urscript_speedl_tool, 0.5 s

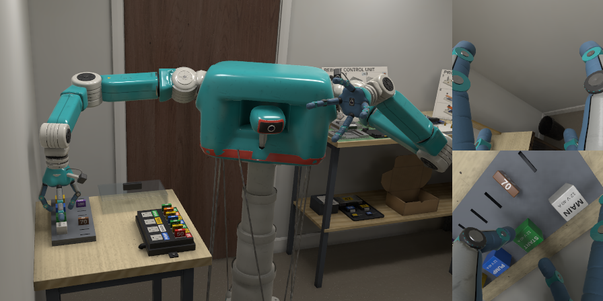R -444 637 1277, 0 100 0, -94 0 -33, 39, tips 0 -26 123, 93 0 112, 0 26 123, -93 0 111. L 280 285 1154, -67 11 -73, -73 5 68, 126, tips 0 73 123, 73 0 123, 0 -73 123, -73 0 123. Base. Camera 705, 2 33 94, 100 -5 0

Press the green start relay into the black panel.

speedl(in_tool([0.000, 0.001, 0.045, 0.00, 0.00, 0.02]), a=5) # right
rq_move(215) # right
set_thumb([0.000, 0.018, -0.002]) # right
set_index([0.000, 0.000, 0.000]) # right
set_middle([0.000, -0.020, -0.002]) # right
set_ring([0.000, 0.000, 0.000]) # right
speedl(in_tool([0.000, 0.000, 0.000, 0.00, 0.00, 0.00]), a=5) # left
rq_move(0) # left
set_thumb([0.000, 0.000, 0.000]) # left
set_index([0.000, 0.000, 0.000]) # left
set_middle([0.000, 0.000, 0.000]) # left
set_ring([0.000, 0.000, 0.000]) # left
set_base([0.000, 0.000, 0.000])
